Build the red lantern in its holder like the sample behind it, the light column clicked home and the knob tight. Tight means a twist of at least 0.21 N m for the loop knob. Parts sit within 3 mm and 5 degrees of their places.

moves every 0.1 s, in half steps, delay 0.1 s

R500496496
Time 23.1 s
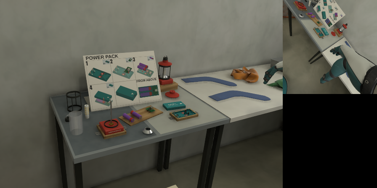C524 R656601518500600500423500564096t515488623i521606624m504606625r487607622l472604602e727607523

hold
R496498497
R491500495498498502500
R485500494497498506500
R479502490493496509500
R475504489491496511500
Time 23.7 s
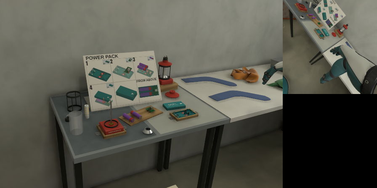C524 R655601518498600498423499564096t515488623i521606624m504606625r487607622l472604602e727607523

R468508486490496513500
R464508484490496515500
R460510483486494518500
R455510481484494518500
R453510479482494520500
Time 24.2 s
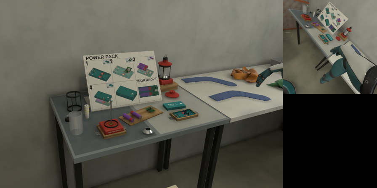C524 R646604515486598488420496560096t515488623i521606624m504606625r487607622l472604602e727612521

R449508478479496525500
R447510476475496527500
R445508474473498529500
R445508474471498530500
R445506476470500532500
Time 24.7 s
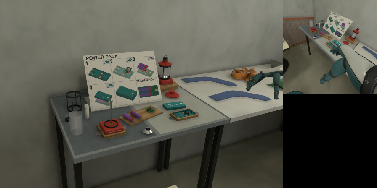C524 R633607509467589469420491559096t515488623i521606624m504606625r487607622l472604602e725620518

R447504478466502534500
R449502482462506537500
R452500486460508537500
R457500491458510537500
R461494493452512538500
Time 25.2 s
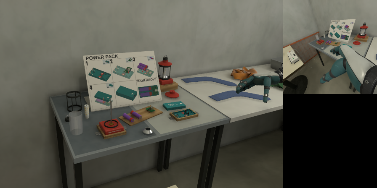C524 R620607504444563446425488565096t515488623i521606624m504606625r487607622l472604602e726630511

R468476486439512542500
R483436472417506548500
R501400462399498550500
R522376465387488550500
R536374484383480546500
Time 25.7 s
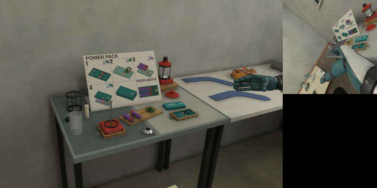C524 R615592498429497429429507571096t515488623i521606624m504606625r487607622l472604602e726641501

R545382507378476543500
R550396530378472539500
R552412548379466535500
R552430562379460531500
R549450573377456529500
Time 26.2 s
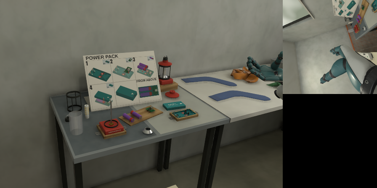C524 R627564506456418464411536527096t515488623i521606624m504606625r487607622l472604602e724647493

R542472580379452529500
R534490585379450529500
R522508596380450526500
R508530614380458524500
R497550639380468520500
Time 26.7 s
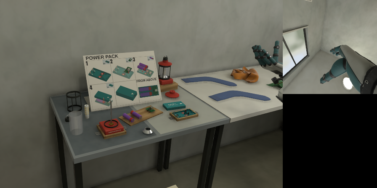C524 R636561531473414543408510462096t515488623i521606624m504606625r487607622l472604602e723650489

R490568656379476516500
R488582656383482514500
R489596644385488514500
R493602628385492514500
R497606607387494516500
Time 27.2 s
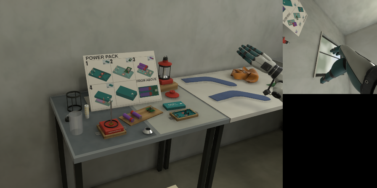C524 R634584570468483593417457464096t515488623i521606624m504606625r487607622l472604602e721647494

R500604585391498517500
R502604566393500517500
R504596548399502516500
R508590533403506514500
R510582517407508511500
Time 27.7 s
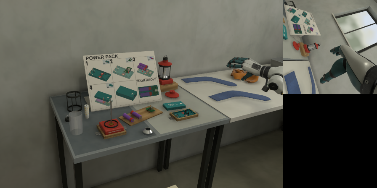C524 R633613587463557573425435513096t515488623i521606624m504606625r487607622l472604602e720641502

R511572505411508511500
R511562493419508510500
R510554487424510507500
R510546481432508502500
R507538477441504497500
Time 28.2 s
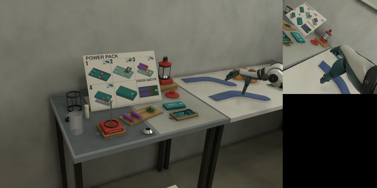C524 R636632585462590522432457559096t515488623i521606624m504606625r487607622l472604602e720635508

R505534473453500492500
R501528472464496488500
R496524470472494487500
R497518472478492488500
R497516474483492490500
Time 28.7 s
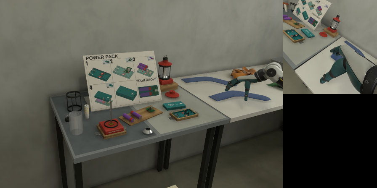C524 R637641578469595489429485568096t515488623i521606624m504606625r487607622l472604602e716633510

R497512476485494492500
R497510478487494491500
R498506482489494493500
R498502484491494495500
R499500488494496497500
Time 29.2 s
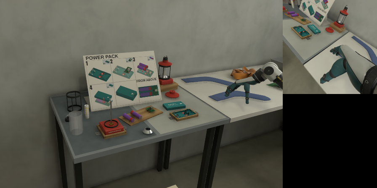C524 R636644573477594477424497565096t515488623i521606624m504606625r487607622l472604602e711633511

R499498492496498498500
hold
R502496496
hold
hold
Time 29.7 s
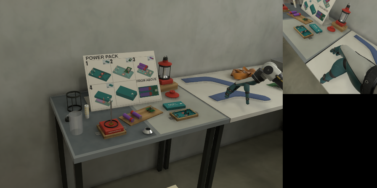C524 R636645572478594474423500564096t515488623i521606624m504606625r487607622l472604602e710632511

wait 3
R500494496
hold
R502492496
R502494496
hold
hold
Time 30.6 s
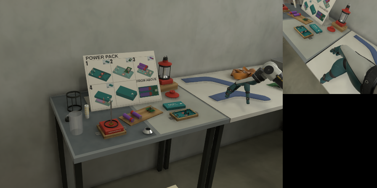C524 R636644572478594474423500564096t515488623i521606624m504606625r487607622l472604602e710632511

R500494498
R500486498e498490500
R500470498e496474498
R500452496e493458495
R500440496e493446495
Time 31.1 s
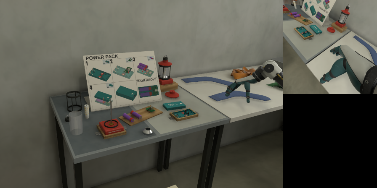C524 R636641572478594474423500564096t515488623i521606624m504606625r487607622l472604602e710631511

R500438496e491444495
R500444498e493446495
R500452498500500500500e495450495
R500454498e497450494
R502452496e497450494
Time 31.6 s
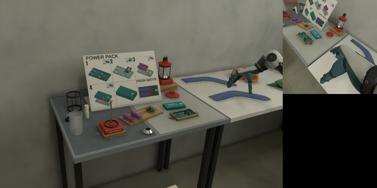C524 R636628572477594474423500564096t515488623i521606624m504606625r487607622l472604602e708618510

R502452496e497450494
R500456496e495450495
R500454498e495448495
R500452498e496448497
R500454498e498450496
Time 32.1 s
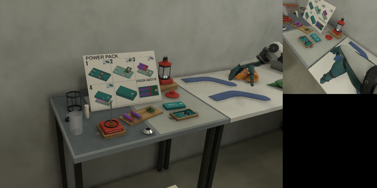C524 R636617572477594474423500564096t515488623i521606624m504606625r487607622l472604602e707606508

R500460496e497452494
R500470496e499456494
R502482498
hold
R500498496
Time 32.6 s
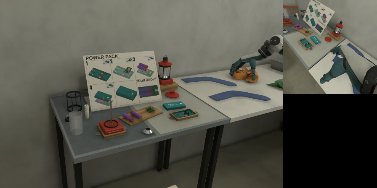C524 R636610572478594474423500564096t515488623i521606624m504606625r487607622l472604602e707595507

hold
hold
hold
B501500501
B504499504
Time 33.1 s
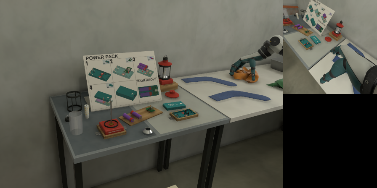C524 R636611572478594474423500564096t515488623i521606624m504606625r487607622l472604602e707596507

R500496498 B508497510
R498498500500500498500 B514494516
B519492522
B525490528
B529489534
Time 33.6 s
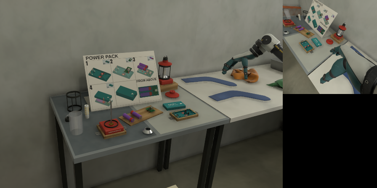C524 R625610575479594473420500560096t515488623i521606624m504606625r487607622l472604602e699596513

B534488539
B538487543
B542485548
B545484552
B547484555
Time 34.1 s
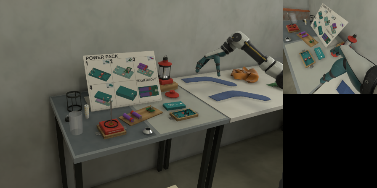C524 R588611580484594470412500547096t515488623i521606624m504606625r487607622l472604602e673596529

B550483558
B551482559
B554482561
B554482561
B554482562
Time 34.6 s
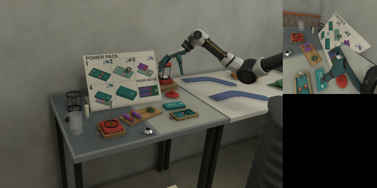C524 R538611578491594467404500528096t515488623i521606624m504606625r487607622l472604602e632596546

B554481562
B552482560
B552482559
B549483556
B547484553
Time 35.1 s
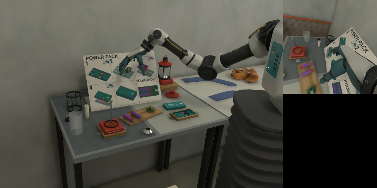C524 R488611565498594466400500506096t515488623i521606624m504606625r487607622l472604602e587596554

B543485550
B540486546
B536487542
B532488537
B527490531
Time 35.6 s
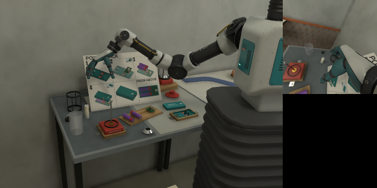C524 R452611548504594466401500490096t515488623i521606624m504606625r487607622l472604602e550596554

B522492525
B517494519
B511495513
B506497508
hold
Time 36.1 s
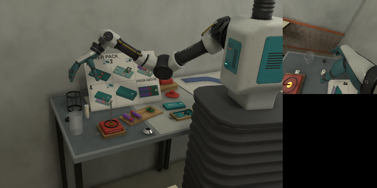C524 R436611538507594467402501482096t515488623i521606624m504606625r487607622l472604602e532596551

hold
hold
hold
hold
hold
